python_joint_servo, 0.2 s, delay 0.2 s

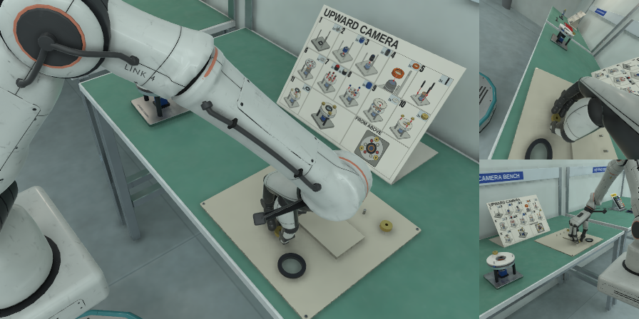R joints 39 32 102 21 73 -150, 522 -209 21, 1 -1 -100, 42 91 0, 17, tips 21 46 177, 34 83 178, 9 85 178, -14 57 88, -30 57 79. Torso joints 503. Camera 101 -565 720, 48 56 -68, 76 -65 0
arm.servo_j([0.672, 0.565, 1.788, 0.365, 1.279, -2.616])
arm.gripper.move(0.017)
arm.move_thumb(0.021, 0.046, 0.177)
arm.move_index(0.034, 0.083, 0.178)
arm.move_middle(0.009, 0.085, 0.178)
arm.move_ring(-0.014, 0.057, 0.088)
arm.move_little(-0.030, 0.057, 0.079)
torso.move(0.503)

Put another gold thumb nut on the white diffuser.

arm.servo_j([0.672, 0.551, 1.790, 0.358, 1.291, -2.612])
arm.gripper.move(0.002)
arm.move_thumb(0.022, 0.054, 0.175)
arm.move_index(0.033, 0.080, 0.177)
arm.move_middle(0.009, 0.083, 0.177)
arm.move_ring(-0.014, 0.058, 0.082)
arm.move_little(-0.030, 0.058, 0.075)
